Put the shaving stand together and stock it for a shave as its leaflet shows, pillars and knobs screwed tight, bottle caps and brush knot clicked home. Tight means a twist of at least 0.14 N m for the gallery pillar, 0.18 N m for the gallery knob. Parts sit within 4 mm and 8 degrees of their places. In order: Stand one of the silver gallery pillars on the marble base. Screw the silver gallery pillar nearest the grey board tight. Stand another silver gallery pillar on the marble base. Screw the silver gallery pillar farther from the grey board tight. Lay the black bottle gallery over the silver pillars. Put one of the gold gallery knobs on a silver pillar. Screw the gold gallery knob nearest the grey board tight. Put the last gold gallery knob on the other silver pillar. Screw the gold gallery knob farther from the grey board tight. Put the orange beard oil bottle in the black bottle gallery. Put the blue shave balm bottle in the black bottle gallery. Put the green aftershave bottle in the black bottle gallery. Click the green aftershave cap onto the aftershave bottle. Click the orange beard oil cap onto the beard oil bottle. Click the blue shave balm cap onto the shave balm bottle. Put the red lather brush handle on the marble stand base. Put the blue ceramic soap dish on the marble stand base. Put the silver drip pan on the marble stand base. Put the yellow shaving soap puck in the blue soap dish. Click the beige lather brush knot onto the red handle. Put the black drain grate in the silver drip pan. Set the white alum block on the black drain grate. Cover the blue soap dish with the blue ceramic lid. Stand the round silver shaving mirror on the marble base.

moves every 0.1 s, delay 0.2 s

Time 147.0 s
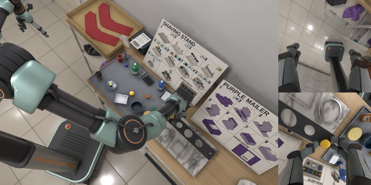C565 R542733325500600500400500497029t500477645i512523647m488523647e489634279 L350711443500600500595500468126t500575645i512426647m488426647e324667369

R498499500500465500500t500505500i500495500m500495500
Rt500500499i500495500m500495500
R499498500500498500500t500505499i500496499m500497499
Rt500515494i500489496m500490496
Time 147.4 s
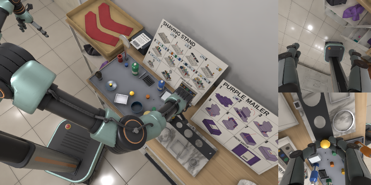C565 R542733325500600500415500448021t500480646i512518647m488518647e489634279 L350711443500600500595500468126t500575645i512426647m488426647e324667369

R499499499500504500500t500525489i500483493m500483493
R499499499500524500500t500526487i500480491m500480491
R499498499500545500500t500526487i500479491m500480491
R498498498500556500500
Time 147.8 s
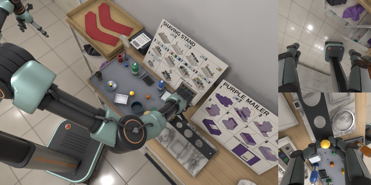C565 R542733325500600500409500460017t500482645i512517647m488517646e489634280 L350711443500600500595500468126t500575645i512426647m488426647e324667369

R498498498500558500500
R498498498500559500500
R498498498500558500500
R498498498500558499500
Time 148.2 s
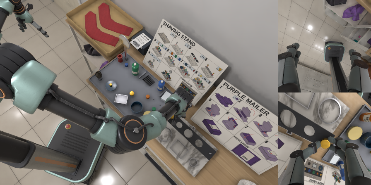C565 R542733325500600500409500541017t500483645i512517646m488516646e489634279 L350711443500600500595500468126t500575645i512426647m488426647e324667369

R497498499500557499500
R497498499500558500500
R497498499500558500500
R497498499500558500500
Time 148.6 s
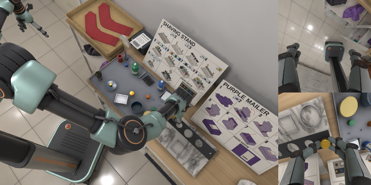C565 R542733324500600500470500595017t500483645i512517646m488517646e489634279 L350711443500600500595500468126t500575645i512426647m488426647e324667369

R497498499501559500500
R497498500501559500500
R497498500500558500500
R497498500500559500500
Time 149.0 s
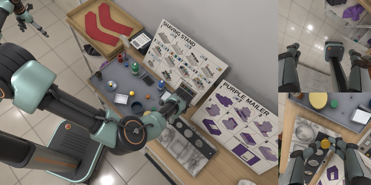C565 R541733324500600500551499586017t500483645i512517646m488517646e489634278 L350711443500600500595500468126t500575645i512426647m488426647e324667369

R498498500500558500500
R498498500500558500500
R498498500500558500500
R498498501501558500500
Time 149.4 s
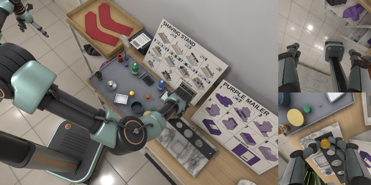C565 R541733325500600500598500518017t500483645i512517646m488517646e489634279 L350711443500600500595500468126t500575645i512426647m488426647e324667369

R498498500501558500500
R499498500500558500500
R499498500500559500500
R499498500500559500500
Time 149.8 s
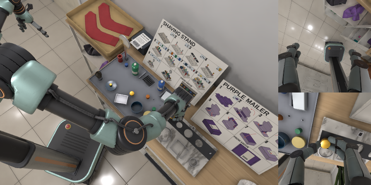C565 R541733325500600500579500439017t500483645i512517646m488516646e489634279 L350711443500600500595500468126t500575645i512426647m488426647e324667369

R499498500500559500500
R499498500500559500500
R499498499500559500500
R499498499500557500500t500523489i500481492m500482493
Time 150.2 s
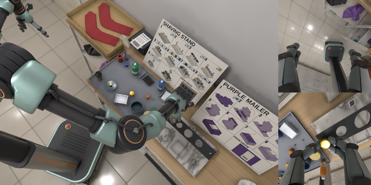C565 R541733325500600500506500400017t500483645i512517646m488517646e489635279 L350711443500600500595500468126t500575645i512426647m488426647e324667369

R499498499500542500500t500511496i500491497m500492497
R499497499500519500500t500499500i500501500m500501500
Rt500498500i500502500m500502500
Rt500498500i500503500m500503500
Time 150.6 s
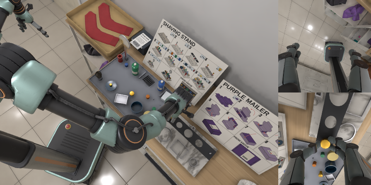C565 R542733325500600500450500414019t500481645i512518647m488517646e489635280 L350711443500600500595500468126t500575645i512426647m488426647e324667369

Rt500497500i500504500m500503500
Rt500496500i500504500m500504500
hold
R498499500500496499500
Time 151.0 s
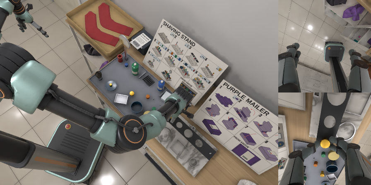C565 R542733325500600500450500414026t500478645i512522647m488521647e489635280 L350711443500600500595500468126t500575645i512426647m488426647e324667369

R498499500500477499500
R498498499500455500500m500501500
R498498499500445500500
R498499499500443500500
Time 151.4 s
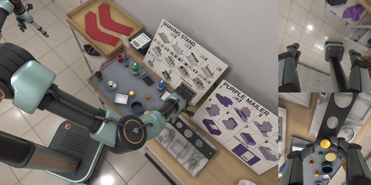C565 R541733325500600500481500402030t500476645i512523647m488523647e489634279 L350711443500600500595500468126t500575645i512426647m488426647e324667369

R498499499500442500500
R498499499500441500500
R498499499500442500500
R498499499500442500500
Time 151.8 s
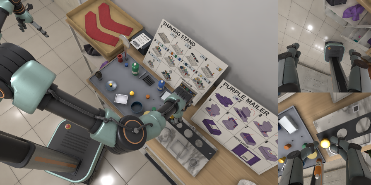C565 R541733325500600500560500420030t500476645i512523647m488523647e489634279 L350711443500600500595500468126t500575645i512426647m488426647e324667369

R498499499500442500500
R498499498500442500500
R499498498500443500500
R499498498500442500500
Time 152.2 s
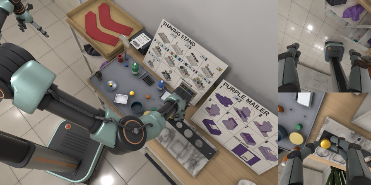C565 R541733325500600500600500491030t500476645i512523647m488523647e489634279 L350711443500600500595500468126t500575645i512426647m488426647e324667369

R499498499500442500500
R499499499500441500500
R500499499500441500500
R500499499500443500500
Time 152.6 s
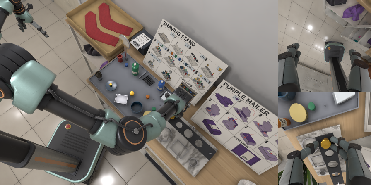C565 R541733324500600500572500570030t500476645i512523647m488523647e489634279 L350711443500600500595500468126t500575645i512426647m488426647e324667369

R500498499500442500500
R499498499500441500500
R500498499500441499500
R500499500500443499500
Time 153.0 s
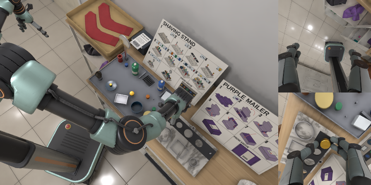C565 R541733324500600500496500600030t500476645i512523647m488523647e489634279 L350711443500600500595500468126t500575645i512426647m488426647e324667369

R500499500500442500500
R499498500500442500500t500504500i500495500m500496500
R499498500500443500500t500505500m500495500
R499499500500445500500t500505500i500495500m500495500
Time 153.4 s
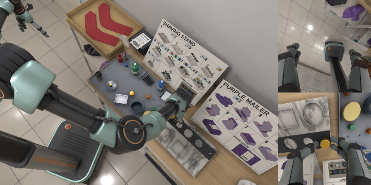C565 R542733325500600500423500564029t500476645i512522647m488523647e489634279 L350711443500600500595500468126t500575645i512426647m488426647e324667369

R499499500500465500500t500505500i500494500m500495500
Rt500499500i500494500m500495500
R499498499500498499500t500504499i500496499m500497499
R499499499t500515494i500489495m500490496
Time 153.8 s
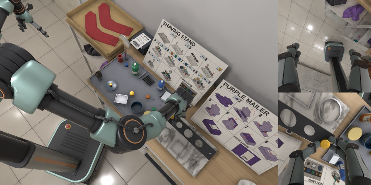C565 R542733325500600500401500517021t500480646i512518648m488518647e489634279 L350711443500600500595500468126t500575645i512426647m488426647e324667369

Rt500525489i500483492m500484493
R499499499500504500500t500526487i500480491m500481492
R498498499500524500500t500526487i500480491m500480492
R498498499500546500500
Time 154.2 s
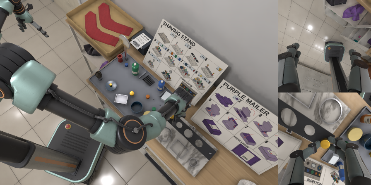C565 R542733325500600500402500518017t500482645i512517646m488517646e489634279 L350711443500600500595500468126t500575645i512426647m488426647e324667369

R498498499500557500500
R498498499500558500500
R498498499500558500500
R497498499501559500500
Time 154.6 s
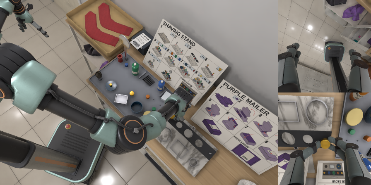C565 R542733324500600500440500580017t500482645i512516646m488517646e489634279 L350711443500600500595500468126t500575645i512426647m488426647e324667369

R497498499501558500500
R497498499500558500500
R497498499500560500500
R497498500500560500500
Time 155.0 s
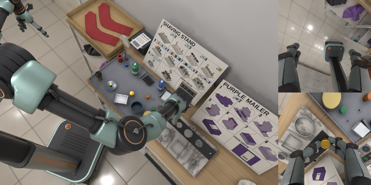C565 R541733324500600500520500598017t500483645i512516646m488517646e489634279 L350711443500600500595500468126t500575645i512426647m488426647e324667369

R498498500500559500500
R498498500500559500500
R498498500500559500500
R498498500500559500500
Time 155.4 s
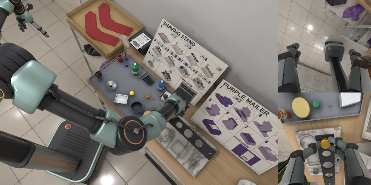C565 R541733325500600500588500548017t500483645i512517646m488517646e489634279 L350711443500600500595500468126t500575645i512426647m488426647e324667369

R498498500501560500500
R498498500501559500500
R498498500500558500500
R499498500500560500500
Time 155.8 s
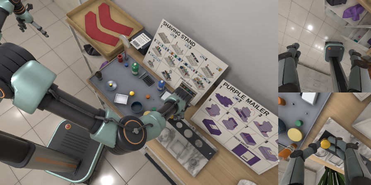C565 R541733325500600500594500466017t500483645i512516646m488517646e489634279 L350711443500600500595500468126t500575645i512426647m488426647e324667369

R499498500500561500500
R499498500500557500500
R497499498500536500500t500524488i500482492m500477490
R495498497500514500500t500523489i500485493m500474489
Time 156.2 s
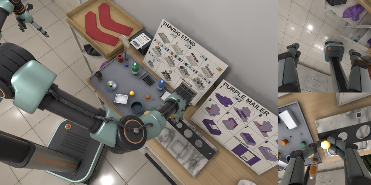C565 R542733326501600500537500407015t500484644i512513646m488520647e489635280 L350711443500600500595500468126t500575645i512426647m488426647e324667369

R494498497
Ri500488494
Rt500517492i500491496m500480492
R494498498500501501500t500506498i500497499m500493498
Rt500499500i500501500m500501500
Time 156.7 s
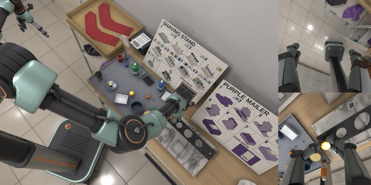C565 R542733326501600500526500403015t500484644i512512645m488520647e489634279 L350711443500600500595500468126t500575645i512426647m488426647e324667369

Rt500498500i500502500m500502500
R495499497t500497500i500503500m500502500
Rt500496500i500503500m500503500
R496499499500500500500t500494501i500508500m500502500
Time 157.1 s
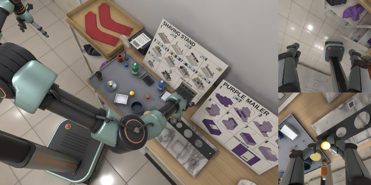C565 R542733325500600500525500403021t500481645i512515646m488523647e489634279 L350711443500600500595500468126t500575645i512426647m488426647e324667369

R497499499i500509500
Rt500497501i500509500m500499500
Ri500504500m500499499
R499497500i500500501
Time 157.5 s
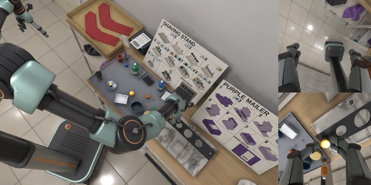C565 R541733325500600500525500403031t500476645i512524646m488524647e489635279 L350711443500600500595500468126t500575645i512426647m488426647e324667369

R499486499i500498500
R498475499500499500500t500497500i500502500m500504500
R494475503500495500500i500502500
R488483508500489500500m500503500
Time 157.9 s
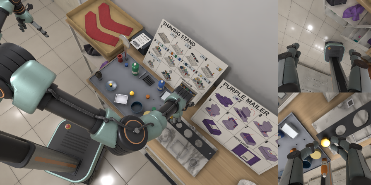C565 R541728325500600500525500403032t500475646i512525647m488524646e492629277 L350711443500600500595500468126t500575645i512426647m488426647e324667369

R478491515500478500500
R470496520500467500500
R468500522500460500500
R469502521500457500500
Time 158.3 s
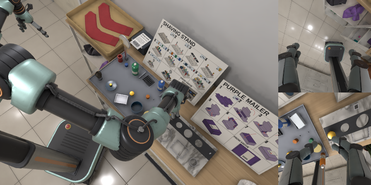C565 R533724331500600500554500416037t500472646i512526647m488527647e493625275 L350711443500600500595500468126t500575645i512426647m488426647e324667369

R471503520500455500500
R472503520500453500500
R473504519500452500500
R473505518500453500500
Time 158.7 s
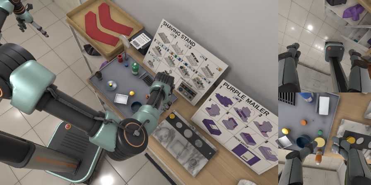C565 R521726340501600500594499466037t500472646i512526647m488527647e489633276 L350711443500600500595500468126t500575645i512426647m488426647e324667369

R473505519500452500500
R474505518500453500500
R474506518500453500500
R474507518500453500500
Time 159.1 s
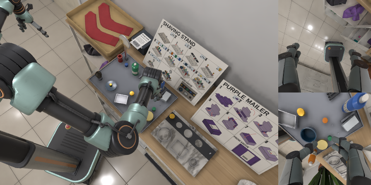C565 R510728348501600500594499534037t500472646i512526647m488527647e482643278 L350711443500600500595500468126t500575645i512426647m488426647e324667369

R473509519500453500500
R472510520500454500500
R470513521500456500500
R471515520500459500500
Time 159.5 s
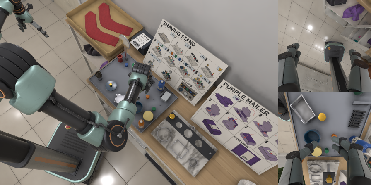C565 R499732357500600500551500586037t500472646i512526647m488527647e472654284 L350711443500600500595500468126t500575645i512426647m488426647e324667369

R475517516500467500500
R483517511500477500500
R491511505500489499500
R497503502500496499500
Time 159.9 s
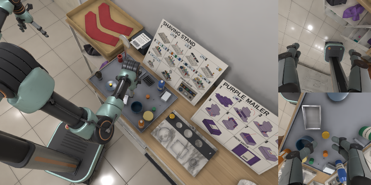C565 R489740364500600500505500600037t500472646i512526647m488527647e461663291 L350711443500600500595500468126t500575645i512426647m488426647e324667369

hold
hold
hold
hold
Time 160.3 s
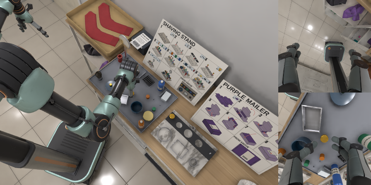C565 R489741364500600500502500600037t500472646i512526647m488527647e459664292 L350711443500600500595500468126t500575645i512426647m488426647e324667369

R500499499
hold
hold
R500499499
hold
hold
R499499499
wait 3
R499507499
R498515498
